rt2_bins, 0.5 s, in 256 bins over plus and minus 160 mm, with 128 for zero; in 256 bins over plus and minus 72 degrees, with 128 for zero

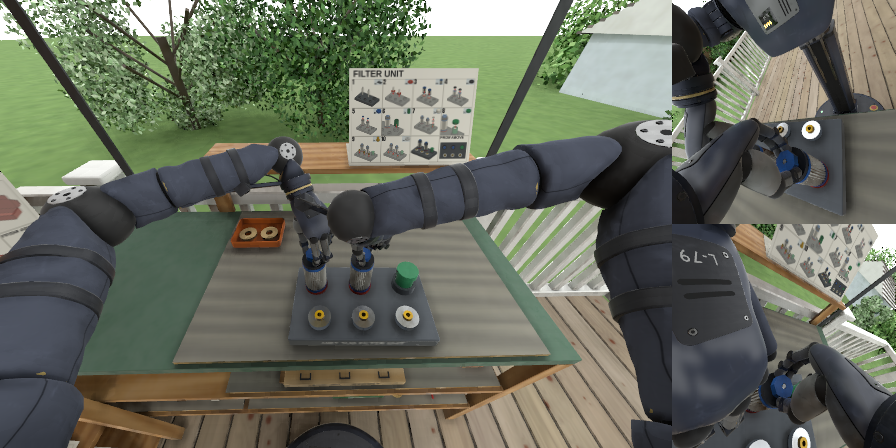R 474 -38 1016, 1 1 -100, 89 -45 0, 24, tips 6 27 123, 26 65 125, 7 68 125, -10 43 56, -22 42 51. L 468 74 1015, 1 -1 -100, 77 64 0, 25, tips 23 -27 124, 23 -68 125, 6 -66 124, -10 -43 56, -22 -42 51. Base. Head 3 42. Camera 135 6 1410, 74 4 -67, 5 -100 0

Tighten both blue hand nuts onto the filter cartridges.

0 128 128 128 128 128 128 226 116 103 140 130 141 133 129 141 133 128 128 128 128 128 128 127 127 128 128 128 128 229 133 157 144 131 113 134 128 115 134 128 128 128 128 128 128 128 128 128 128 128
